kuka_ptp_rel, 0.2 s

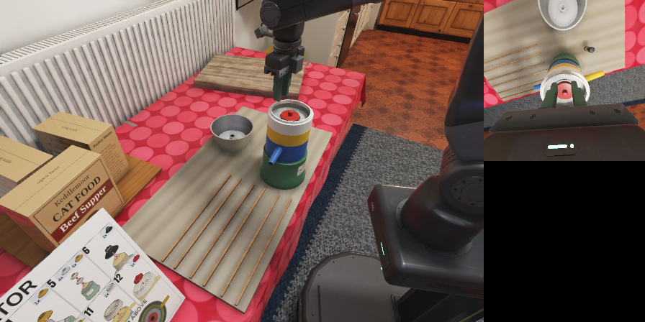R joints 24 27 86 0 67 8, 455 -249 303, 0 0 -100, -53 -85 0, 26. Torso joints 478. Base. Camera 458 432 687, 11 -71 -69, -99 -15 0

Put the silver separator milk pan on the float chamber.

PTP_REL {A1 0.87, A2 5.92, A3 -7.00, A4 0.04, A5 1.11, A6 -2.62}
